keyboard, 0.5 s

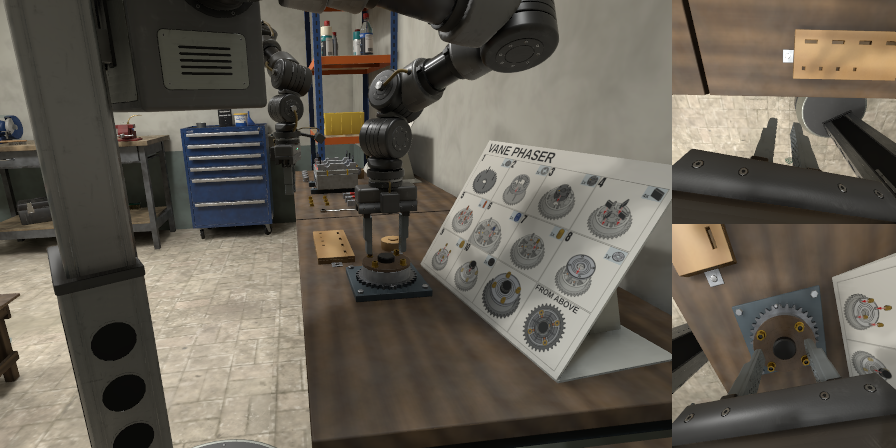R 88 273 788, 0 100 0, 99 0 11, 56. L -129 219 1121, 0 100 0, -10 0 -99, 20. Base. Camera 352, -1 27 96, 100 3 0

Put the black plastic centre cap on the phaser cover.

R> a3 r10 w31 z54
